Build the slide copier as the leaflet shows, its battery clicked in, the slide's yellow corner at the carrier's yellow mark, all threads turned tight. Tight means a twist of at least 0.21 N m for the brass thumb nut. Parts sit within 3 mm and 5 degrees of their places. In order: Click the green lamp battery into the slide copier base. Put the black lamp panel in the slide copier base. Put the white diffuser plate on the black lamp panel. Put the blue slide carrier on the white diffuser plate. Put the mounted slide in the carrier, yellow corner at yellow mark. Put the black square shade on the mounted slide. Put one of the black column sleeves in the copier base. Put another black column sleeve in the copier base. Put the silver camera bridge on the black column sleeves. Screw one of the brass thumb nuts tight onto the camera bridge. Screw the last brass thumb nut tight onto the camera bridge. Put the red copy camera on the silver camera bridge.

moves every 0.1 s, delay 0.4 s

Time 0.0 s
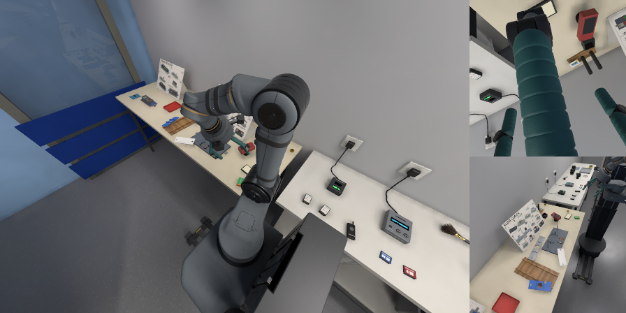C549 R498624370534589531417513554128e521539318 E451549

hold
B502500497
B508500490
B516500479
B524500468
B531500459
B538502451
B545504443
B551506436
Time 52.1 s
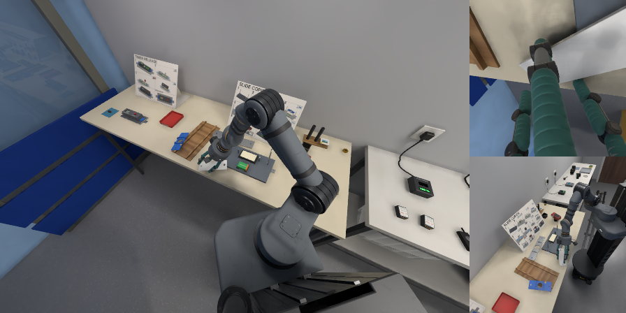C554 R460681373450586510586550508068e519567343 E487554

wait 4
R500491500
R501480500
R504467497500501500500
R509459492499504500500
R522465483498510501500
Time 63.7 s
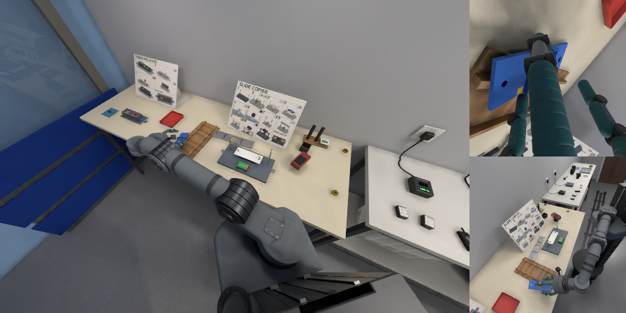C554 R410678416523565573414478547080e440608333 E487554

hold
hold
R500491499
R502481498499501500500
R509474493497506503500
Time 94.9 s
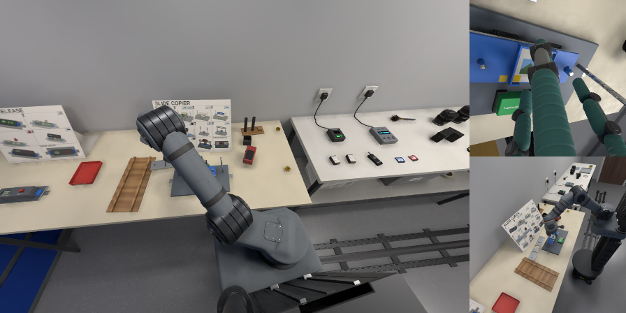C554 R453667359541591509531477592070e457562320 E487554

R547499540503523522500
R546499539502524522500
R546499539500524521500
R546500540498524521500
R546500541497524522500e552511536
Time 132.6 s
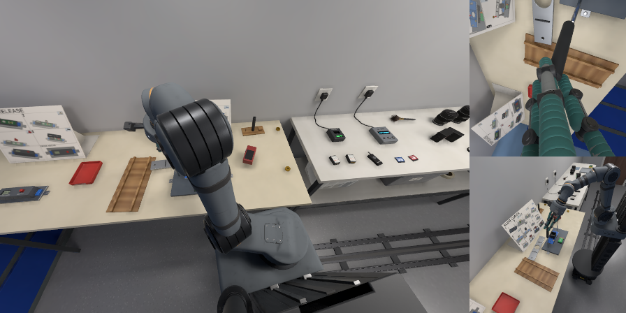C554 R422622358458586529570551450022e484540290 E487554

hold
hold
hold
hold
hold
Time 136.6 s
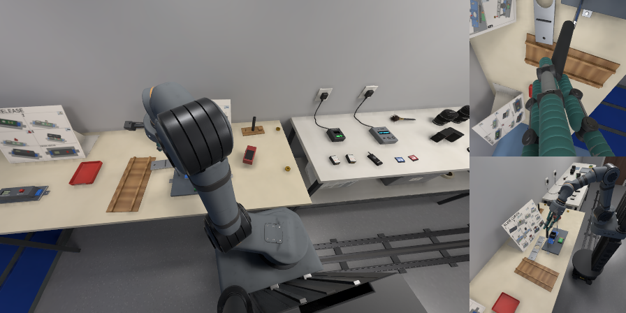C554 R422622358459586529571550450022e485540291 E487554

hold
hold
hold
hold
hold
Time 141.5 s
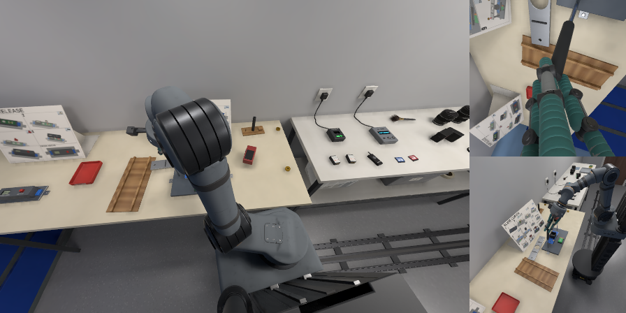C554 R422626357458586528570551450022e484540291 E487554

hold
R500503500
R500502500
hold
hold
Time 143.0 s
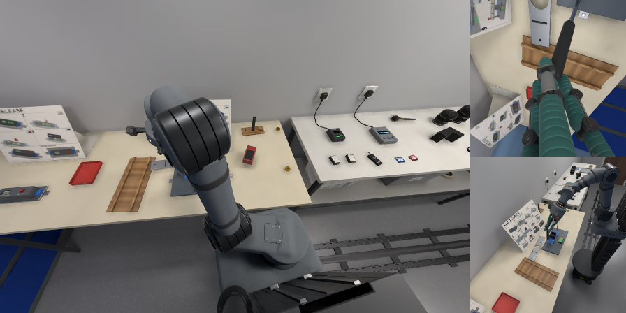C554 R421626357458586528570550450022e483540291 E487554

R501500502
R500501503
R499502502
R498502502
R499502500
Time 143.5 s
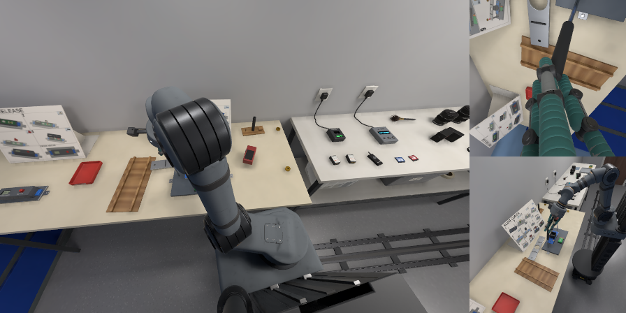C554 R422627357458587528570550450022e484540291 E487554

R500502499
R501502499
R501502499
hold
R500501500
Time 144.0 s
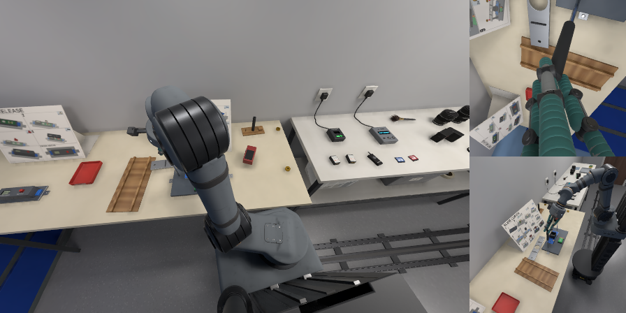C554 R422628357459587528570550450022e483540292 E487554

hold
hold
hold
hold
hold
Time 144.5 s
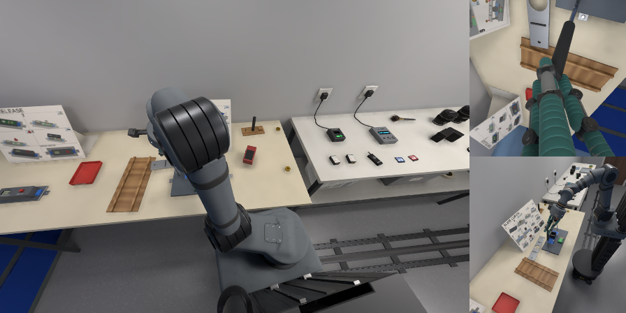C554 R422629357458587528570550450022e483540292 E487554

R500510500
R500520500
R500526500
R499528499
R499530499
R499531498
R498529498500499500500
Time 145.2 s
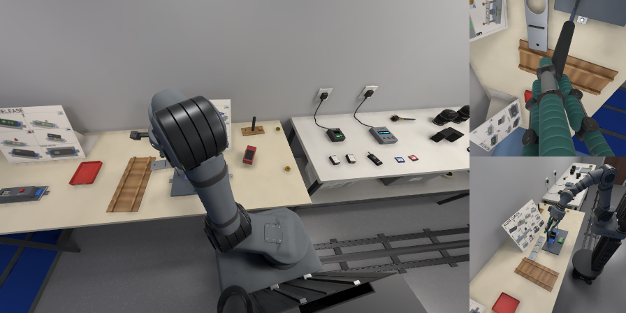C554 R422634357459587528570550450022e481541295 E487554

R498525497
R498519497
R498513497
R498508497
R497506497
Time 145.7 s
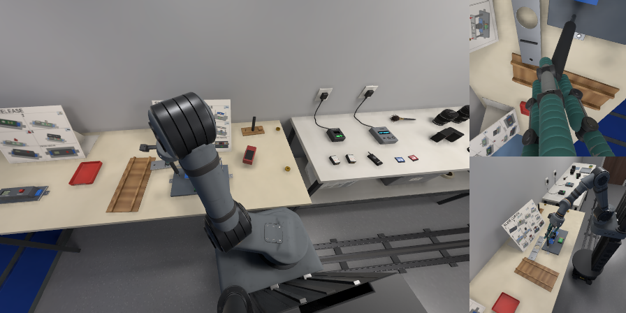C554 R422650357459587528571550450022e476545302 E487554

hold
hold
hold
hold
R499500499500500500500
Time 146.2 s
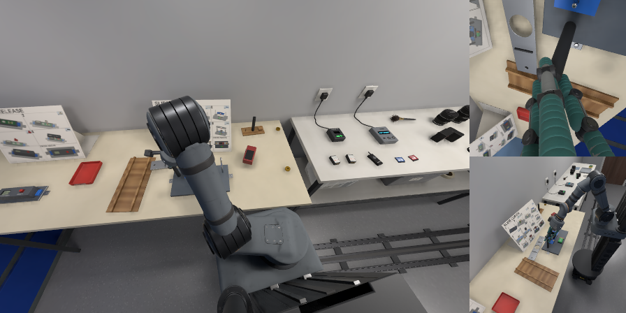C554 R422656357459587528571550450022e474548304 E487554

hold
hold
R499500499
R500500500
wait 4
R500500500500500500511
hold
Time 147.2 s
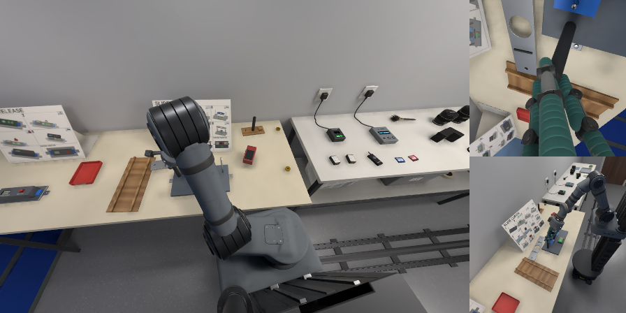C554 R422656358459587528571550450022e474548304 E487554

hold
hold
hold
hold
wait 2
R502491497
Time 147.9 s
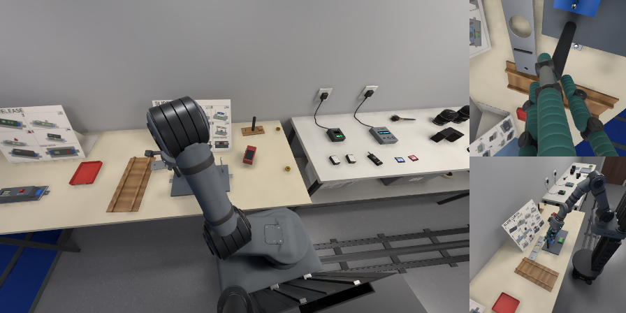C554 R422656358459587528571550450033e474548304 E487554

R504480494500500500506
R509470494
R516467500
R529478516499502500500
R540491532499503499500
R545499540498504499500
R546500540499504500500
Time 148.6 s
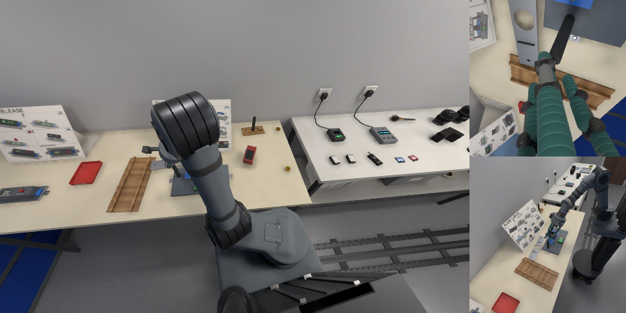C554 R426644356458586529570551450039e482541298 E487554

R546500538500503500500
R546500537500503499500
R546501539499504499500
R546502539499504500500
R546501539500504500500
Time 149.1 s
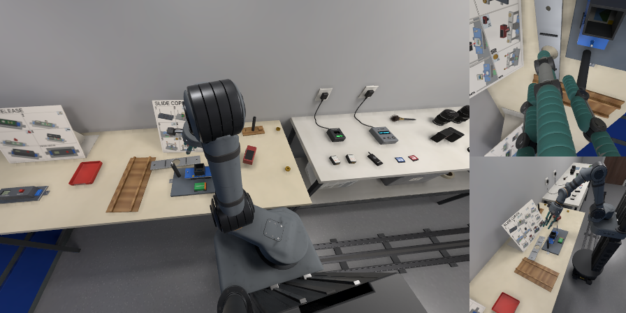C554 R450641376461587530567549445039e492541309 E487554

R546500538501504499500
R545501538501504499500
R545502538500504500500
R546501539500504500500
R546501539500504499500
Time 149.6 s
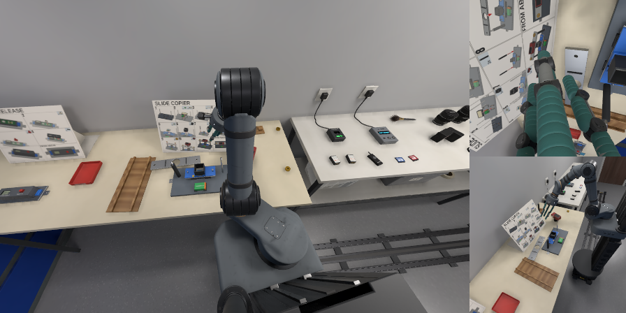C554 R476642397464588532564548440039e503543325 E487554

R545501538501504499500
R545501538501504500500
R546501538501504500500
R546501538501504500500
R541501535501503500500
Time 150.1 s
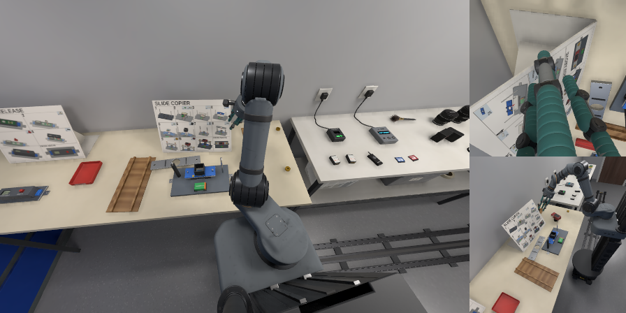C554 R502643418467588534560547435039e518549342 E487554

R535501530501503500500
R526500522501503500500
R516500515
R507500507
R502500502
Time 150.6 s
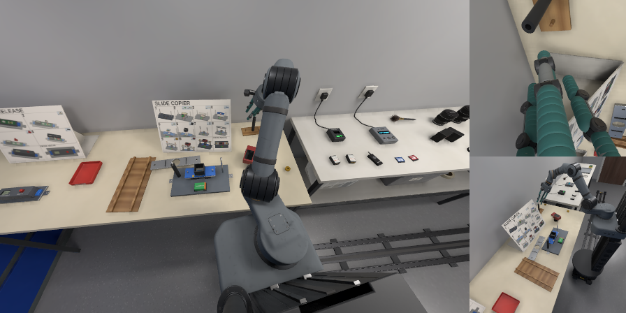C554 R525644437469588535556547432039e533559357 E487554

hold
hold
hold
R500509504
R501519508
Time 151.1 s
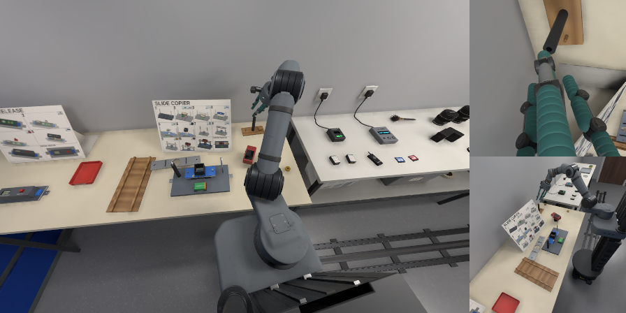C554 R530644441470588536555547431039e537561360 E487554

R500523509501501499500
R499522508
R498516505
R499511504
R500507503
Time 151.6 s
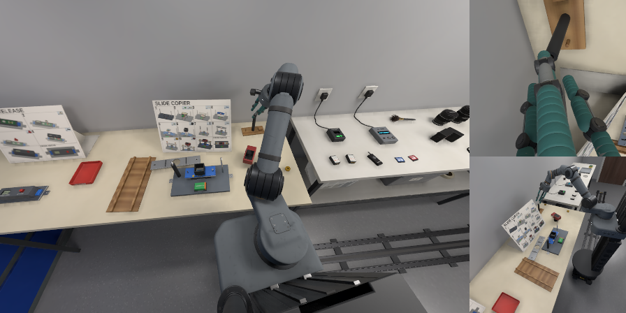C554 R530650444470588537555547431039e537565363 E487554

R500504501
R499502500
hold
hold
hold
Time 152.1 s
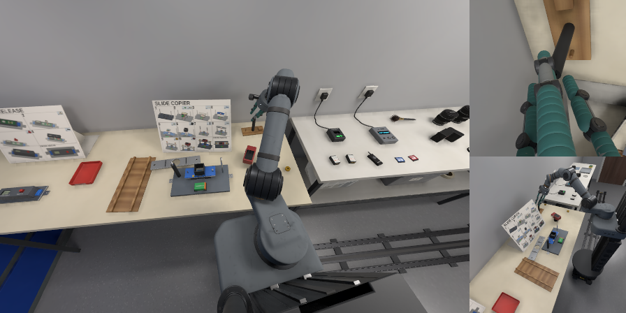C554 R530656446471588537555547431039e537568366 E487554

R500500500500500500475
R500500501
hold
hold
hold
hold
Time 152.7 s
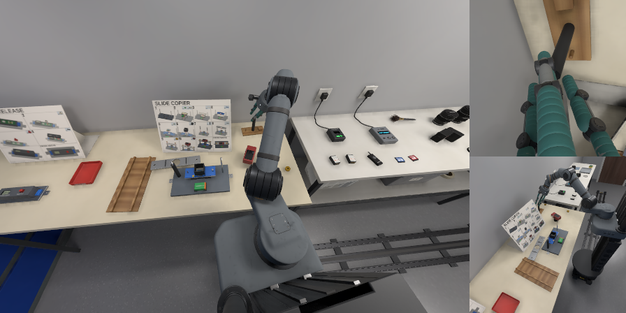C554 R529657446471588538555547431032e537568366 E487554

hold
hold
hold
hold
R499500500
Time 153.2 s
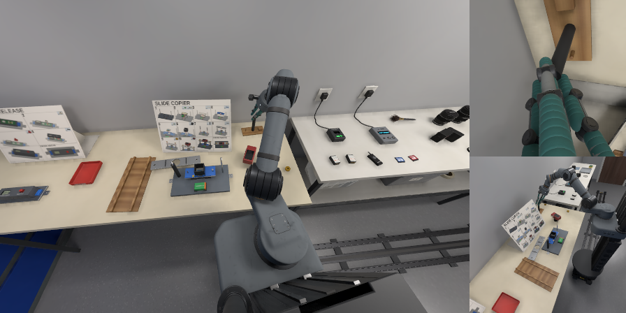C554 R530657446471588538555547431022e537569366 E487554

hold
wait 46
R500489499
R499477499
R498464496499499500500
R495456491499497500500
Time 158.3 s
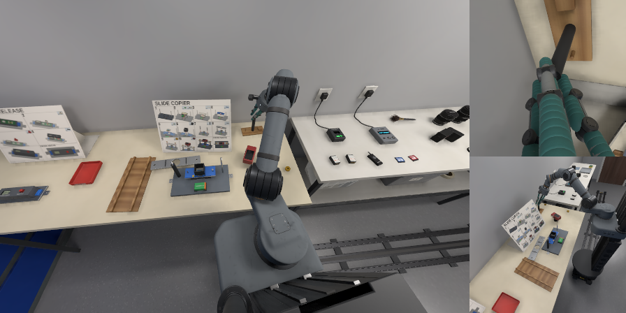C554 R529657446471588538555547431022e537569366 E487554

R487456477499492499500
R479461464499487498500
R473469454498484498500
R471477449497483498500
R470483448497482499500e483481470
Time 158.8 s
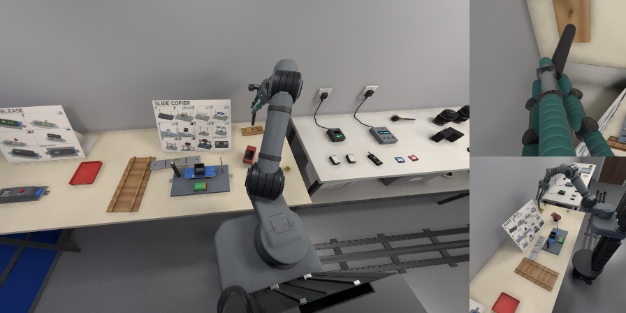C554 R526637441470588536559547434022e535559358 E487554

R469486447497481499500
R468489446498480499500
R469491445498480500500
R469493445498480501500
R469494445498480501500
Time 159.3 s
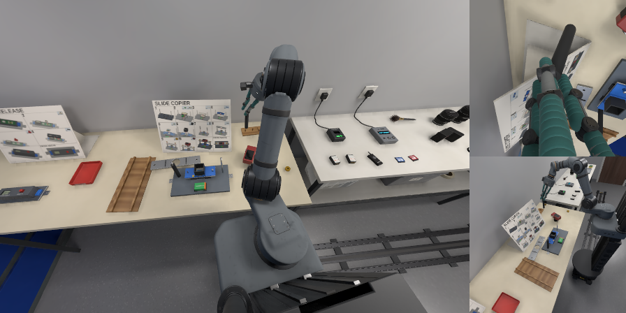C554 R510624414463590524578544456022e526546340 E487554

R468495445498481502500
R468495446499481503500
R472496452499483503500
R477496460499485502500
R483497471499489502500
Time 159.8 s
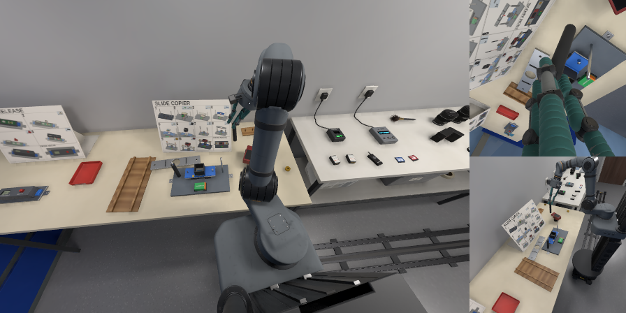C554 R493620385457590509589544486022e518539321 E487554

R489499481499493502500
R495500490499496501500
hold
hold
hold
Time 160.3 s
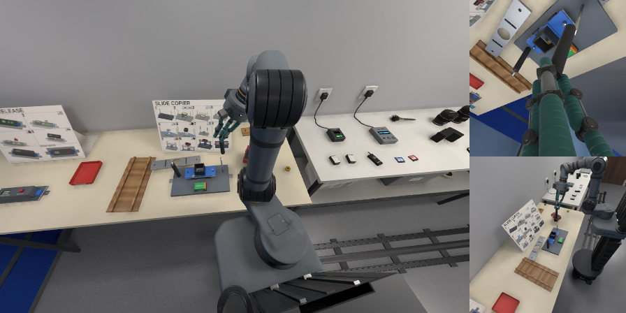C554 R482618366452588499588548507022e515538309 E487554

hold
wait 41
R499501498
R498503496501500500500
R498503495
R499503495
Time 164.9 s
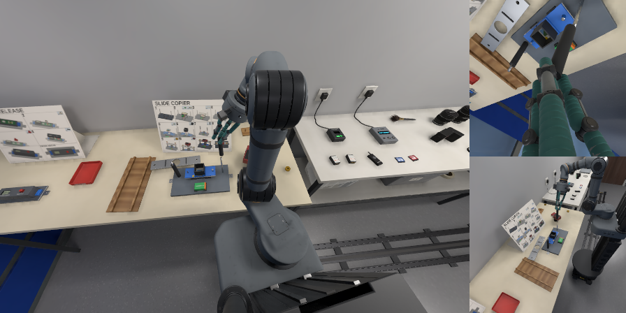C554 R482618365452588498588548508022e515538309 E487554

R499503496
R499504497
R500504498
R500504499
R500505500
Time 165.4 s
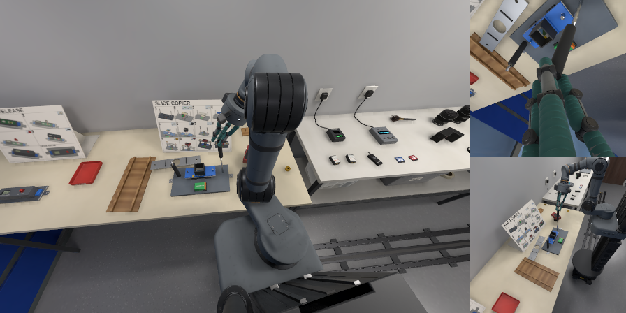C554 R481620363452588499588548508022e515538307 E487554

R500505501
R500505500500500500500
R500505500
R500505500
R500505500
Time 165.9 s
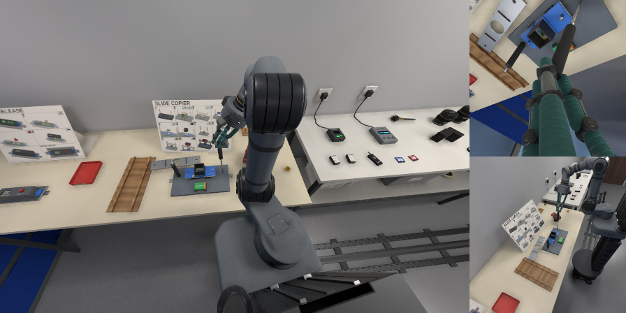C554 R481623362452588499588548508022e514538307 E487554

R500505500
R500505500
R500504500
R500504500
R499499500
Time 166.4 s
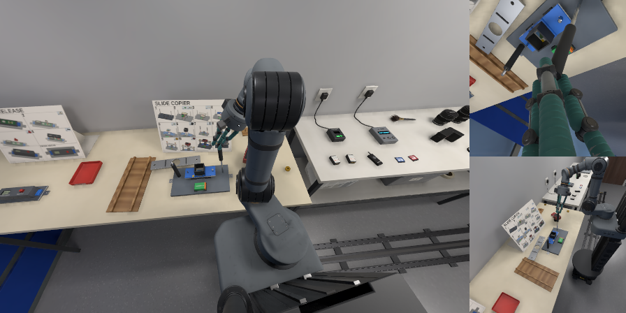C554 R481625362452588499588548508022e514538308 E487554

hold
hold
hold
hold
hold
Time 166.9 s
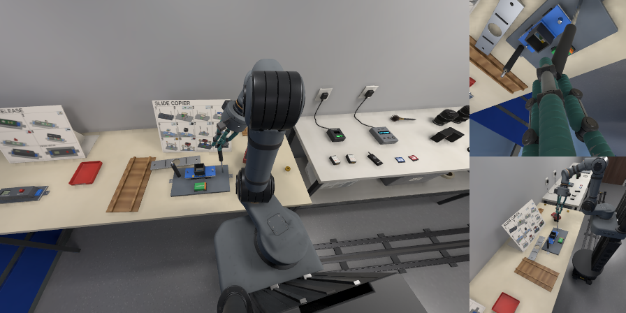C554 R481626362453588499588547508022e514538308 E487554

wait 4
R499501500
R499502499
R500502499
R501501499
R501501499
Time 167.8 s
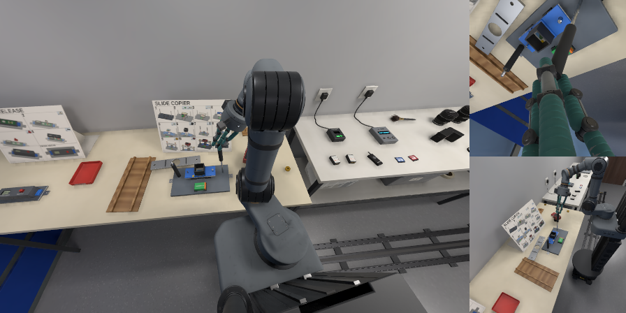C554 R481626362453588499588547508022e514538309 E487554

R501502499
R501502500
R501502501
R501502502
R500502502
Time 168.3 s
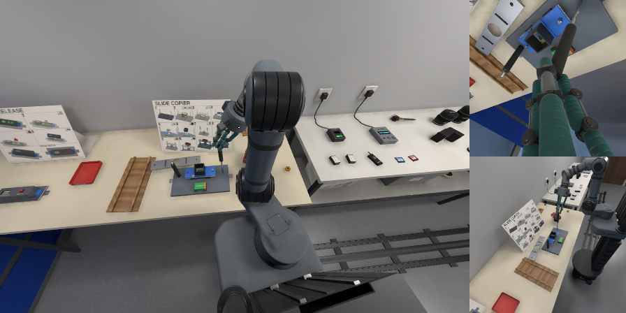C554 R481627362452588499588548509022e514538308 E487554

R499501501
R498501500
R499501499
R500502499
hold
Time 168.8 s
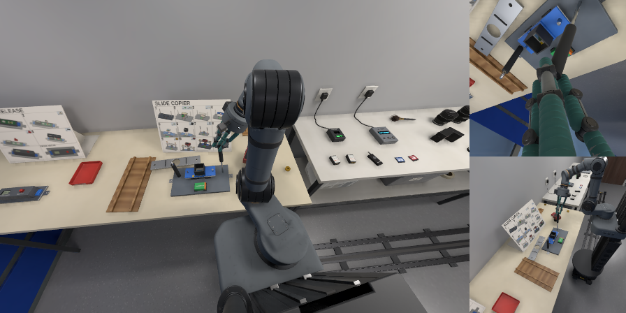C554 R481628362452588499588548508022e514538310 E487554

R500501499
hold
hold
hold
hold
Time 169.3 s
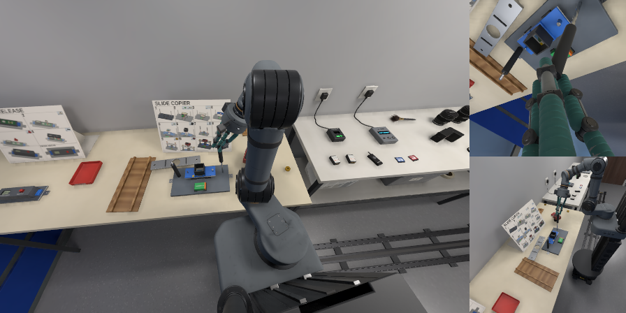C554 R481629362452588499588547508022e514538310 E487554

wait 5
R500510500
R500520500
R500526500
R500528500
R500529500
R499529500501500500500
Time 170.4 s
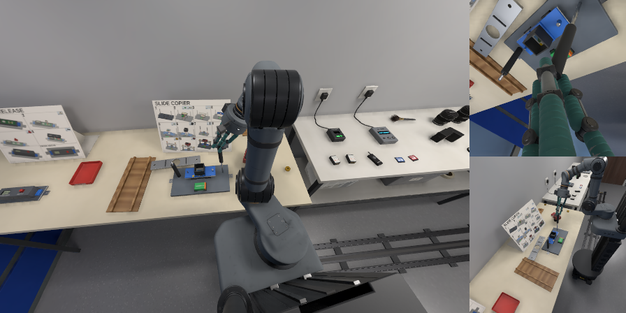C554 R481632362453588499588547508022e514538312 E487554

R499527500
R499523500
R498517499
R498512499
R498508499
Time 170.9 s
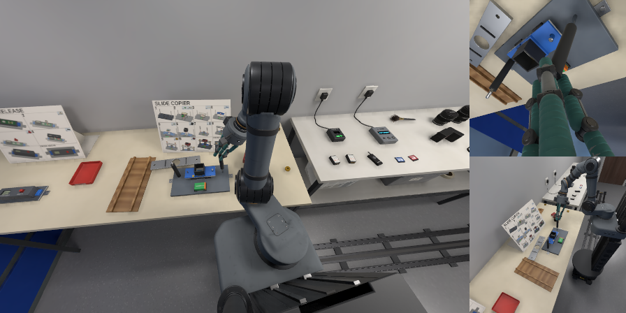C554 R481648362452588499587548509022e514540324 E487554

R498505500
R498502500
hold
hold
hold
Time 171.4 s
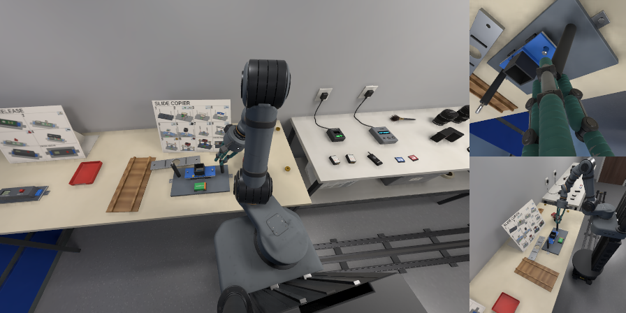C554 R481656362453588499588547508022e514542329 E487554

hold
R499500500
hold
hold
hold
hold
R500500500
hold
hold
hold
R500500500500500500511
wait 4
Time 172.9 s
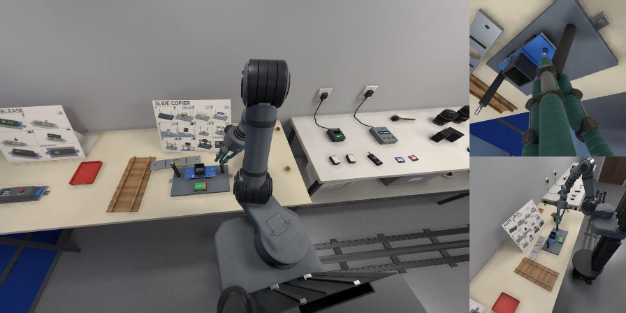C554 R481656362453588499588547508022e514542329 E487554

hold
R502491500
R505480501500500500540
R507469501500499500540
R503464502501496499540
R482474507506486496540
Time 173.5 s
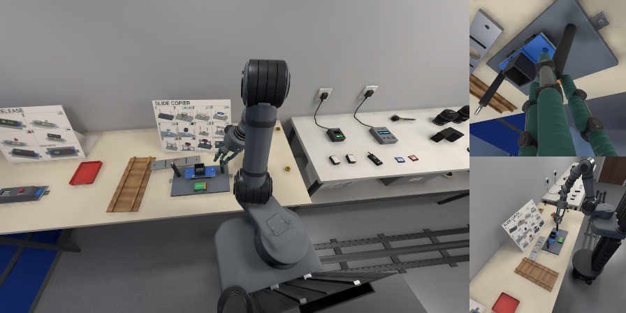C554 R481655362453588499588547508033e514541328 E487554

R458487512511475493540
R444496514513470491540
R443498515514468491533
R444498515513467491500
R444499516512466491500
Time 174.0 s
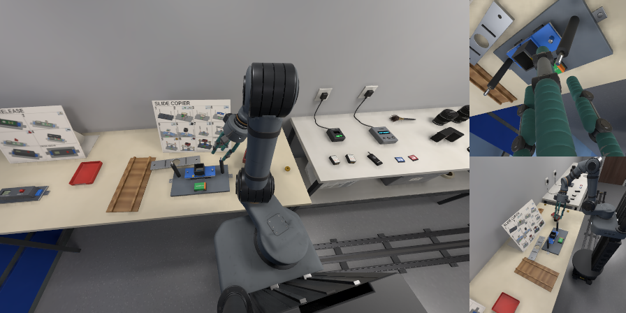C554 R477640365457590499587542525059e510539319 E487554

R442501516510466491500
R443502516509466492500
R447502515507468493500
R451502514506470493500
R461504511504476495500
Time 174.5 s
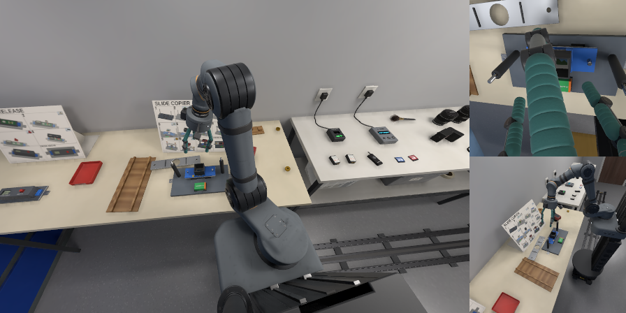C554 R446639373476597498558516580097e489546329 E487554

R474505507502485497500
R483504506502490498500
R485503505502491499500
R484503505501490498500
R483504505501490498500
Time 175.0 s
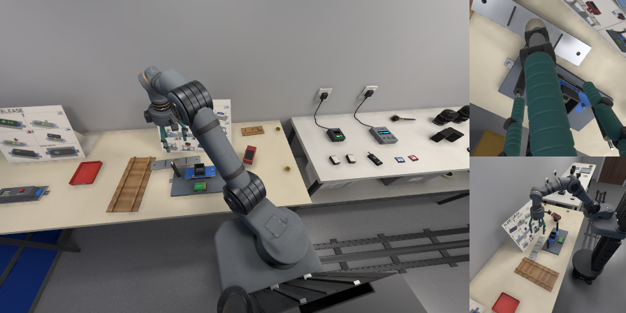C554 R421641379491600498509503600097e468563339 E487554

R483505505501491498500
R488520504501493498500
R492542503500495499500
R495552502500497499500
R498550502
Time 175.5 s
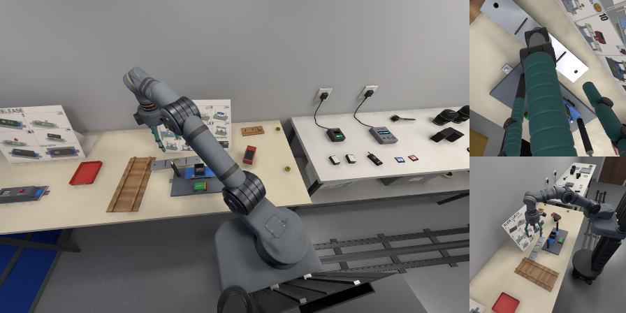C554 R412643382496600499490500600097e457579343 E487554

R499538501
R500525501
R500514501
R500505501500500501500
hold
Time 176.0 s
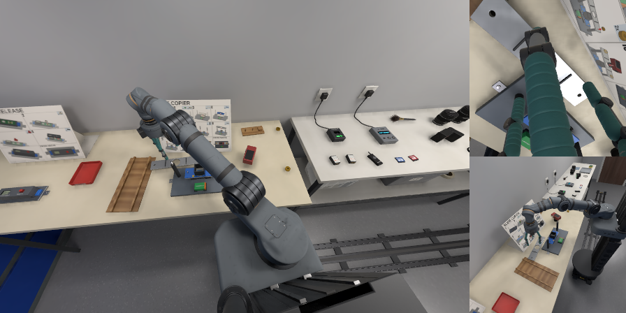C554 R409666382499600499483501599097e454586345 E487554

hold
R499510498500500501500
R498520497
R498525497499500501500
R498524498
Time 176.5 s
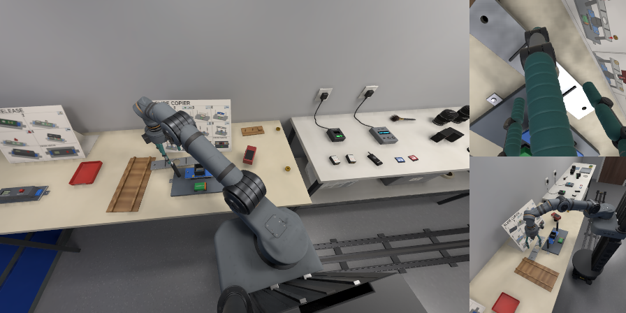C554 R409671383498600499484500599097e454587345 E487554

R500519499500499501500
R499512499
R500507499
R499505499
hold
